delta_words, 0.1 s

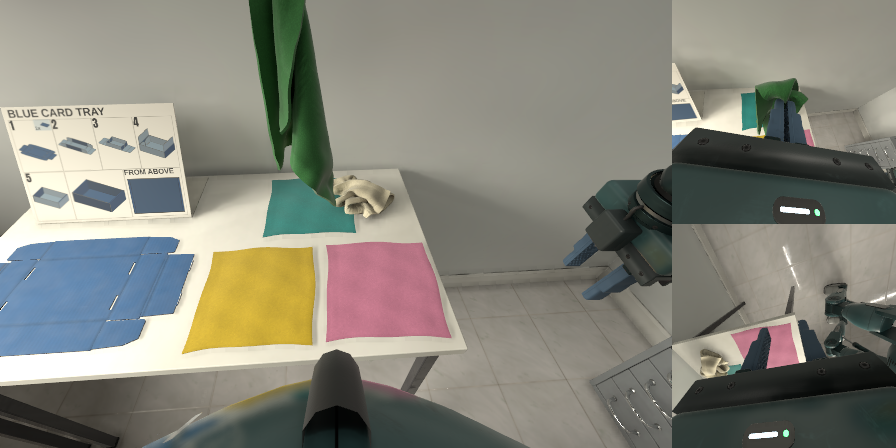R 332 320 227, 1 100 10, 0 10 -100, 40. L -70 23 403, 21 55 81, 97 -1 -25, 3. Base. Head 0 45. Camera 1350, 0 70 71, 100 0 0

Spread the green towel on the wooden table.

R right 0 tipaway 0 L right 0 tipaway 0 close 3 B500504509 E500500
